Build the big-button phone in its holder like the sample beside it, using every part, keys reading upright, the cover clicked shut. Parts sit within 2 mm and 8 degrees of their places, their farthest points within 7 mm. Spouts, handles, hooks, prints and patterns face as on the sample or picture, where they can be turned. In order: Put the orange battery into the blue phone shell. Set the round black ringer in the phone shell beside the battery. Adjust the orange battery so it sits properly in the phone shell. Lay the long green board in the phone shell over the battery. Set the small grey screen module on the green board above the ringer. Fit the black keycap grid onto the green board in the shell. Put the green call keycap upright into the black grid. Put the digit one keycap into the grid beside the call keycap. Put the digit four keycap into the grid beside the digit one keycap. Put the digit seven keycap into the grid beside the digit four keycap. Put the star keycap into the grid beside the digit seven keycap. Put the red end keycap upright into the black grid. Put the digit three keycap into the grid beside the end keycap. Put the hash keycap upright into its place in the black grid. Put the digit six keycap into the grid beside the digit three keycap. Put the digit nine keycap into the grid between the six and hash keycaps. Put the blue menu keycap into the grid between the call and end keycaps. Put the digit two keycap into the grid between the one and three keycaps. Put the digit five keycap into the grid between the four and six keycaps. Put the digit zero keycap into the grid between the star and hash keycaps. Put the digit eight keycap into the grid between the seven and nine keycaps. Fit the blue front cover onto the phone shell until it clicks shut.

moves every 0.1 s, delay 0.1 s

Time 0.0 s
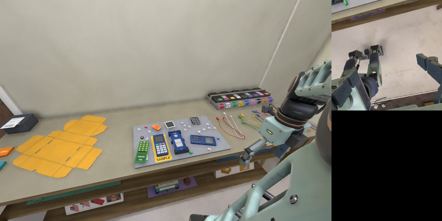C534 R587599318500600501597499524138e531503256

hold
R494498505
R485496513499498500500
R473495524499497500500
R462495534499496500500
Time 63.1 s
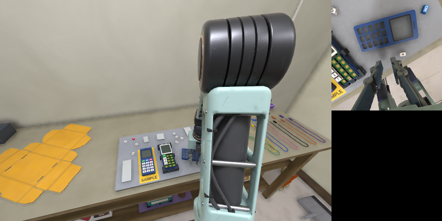C534 R539645351500600501599501489024e524508296

R525511500500506499500
R511506500
R503502500
hold
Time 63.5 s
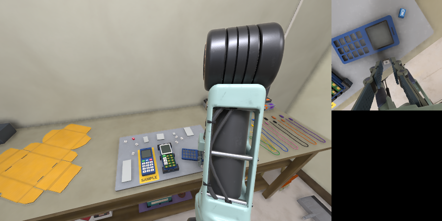C534 R552649350500600501598500478024e528511302

hold
hold
hold
R500504500
R500508500
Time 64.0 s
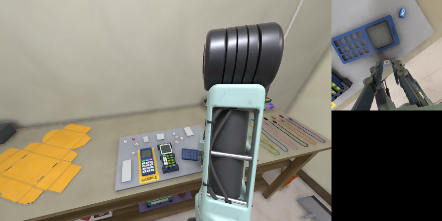C534 R552649350500600501598500478024e527511302

R500509500
R500507500
hold
R500501500500500500487
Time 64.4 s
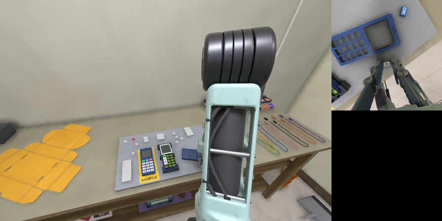C534 R552653350500600501598500478024e528512304

hold
hold
hold
R498498500
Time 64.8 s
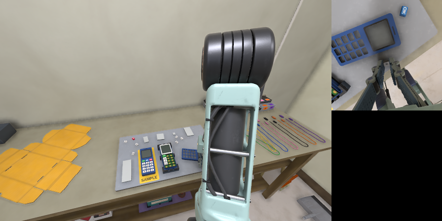C534 R552653350500600501598500479015e528512305

R488486500500497500500
R475475499500494500500
R459474497500490500500
R447480497500487501500
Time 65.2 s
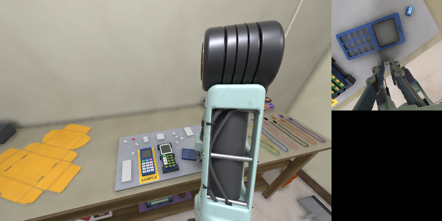C534 R546647350501600501599500483015e525509298

R441487497500485501500
R439493496500485501500
R440499496500485501500
R445503496499486501500
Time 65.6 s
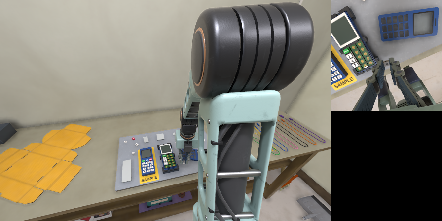C534 R522641349500600501600499504015e520506289

R459507498499490501500
R476509499500494501500
R489507499
hold
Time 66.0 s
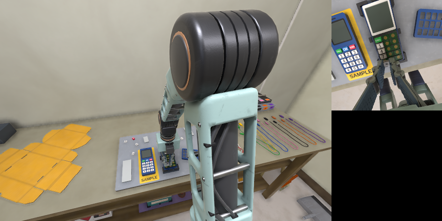C534 R505643348500600501598500519015e515508291

hold
hold
R501503500
R501506500
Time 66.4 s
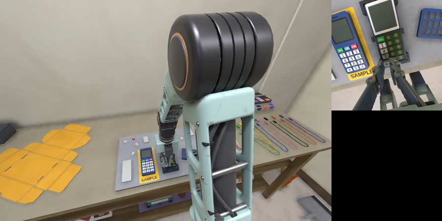C534 R503644348500600501598500520015e515508292

R500507500
R500506500
R500504500
R500502500500500500510
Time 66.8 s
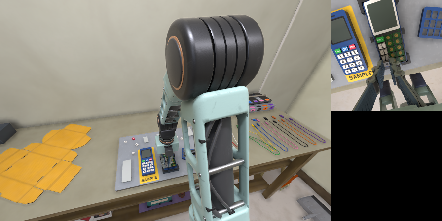C534 R503646348500600501598500520015e514508294

R500502500500500500505
hold
hold
R500499500
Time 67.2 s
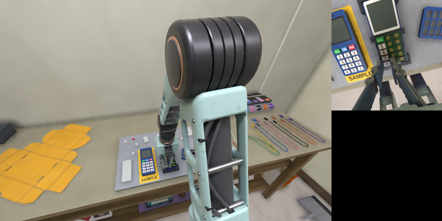C534 R503647348500600501598500520020e514509294

R500494500
R499489502500501500500
R491488509500504500500
R482490517500508500504
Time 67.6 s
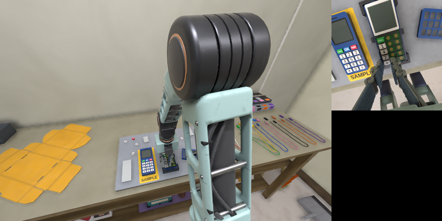C534 R503644349499600501598500519020e514508293

R470493529500515500500
R461496538500520500500
R456498543500522500500
R456500544500522500500e467522526
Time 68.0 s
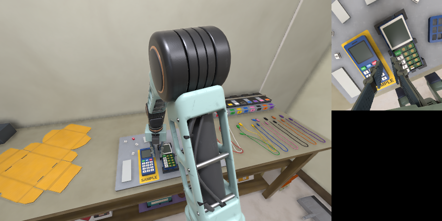C534 R491641360500600501600500499024e508511298

R456503543501522500500
R456506542501521500500
R455509544501522501500
R455511544501522501500
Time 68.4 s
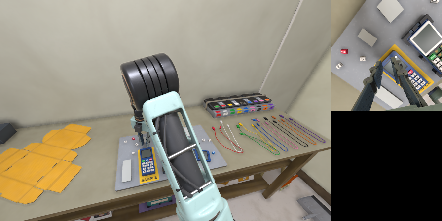C534 R470642381501600500593500463024e494523310

R458512542501522501500
R461513538501520501500
R471511529501514501500
R482508518502509501500
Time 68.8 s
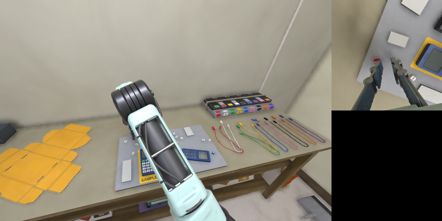C534 R452647399500600500577500436024e482541322

R493503509
hold
R500500501500500500500
R500500500500500500500
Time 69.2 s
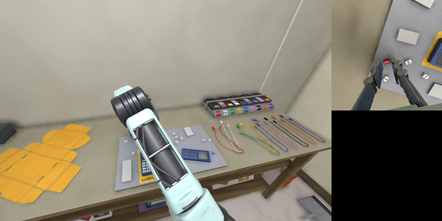C534 R449648402500600501573501432024e479547326

hold
hold
R500504500
R500508500
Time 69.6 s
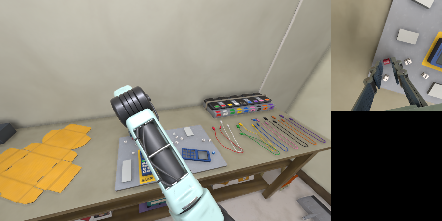C534 R449649402500600501573501432024e479547326

R500509500
R500507500
hold
R500501500500500500487
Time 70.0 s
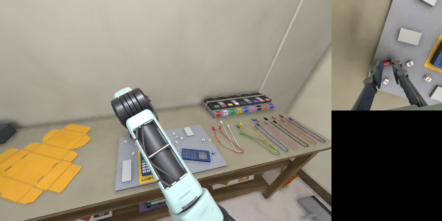C534 R449652402500600501573501432024e479548326

hold
hold
hold
R502498499
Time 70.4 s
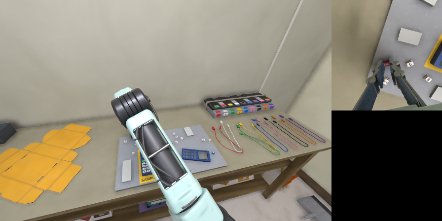C534 R449652402500600501573501432015e479548326

R510489494500496500500
R520481489500491500500
R533479481500485500500
R543482475499481500500
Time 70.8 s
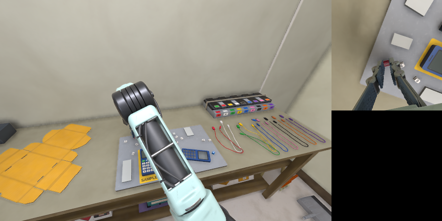C534 R455647399499600502579501439015e481542324

R549486471499479500500
R550489470499478499500
R549493471499478499500
R549496471499478499500
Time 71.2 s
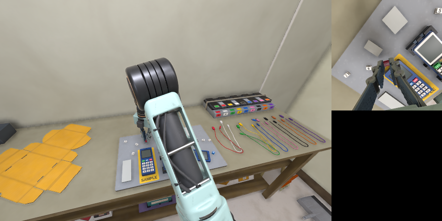C534 R474642387499600502593501464015e494526315

R550499471499478499500
R549501471499478500500
R548505472499478500500
R545508474499480499500
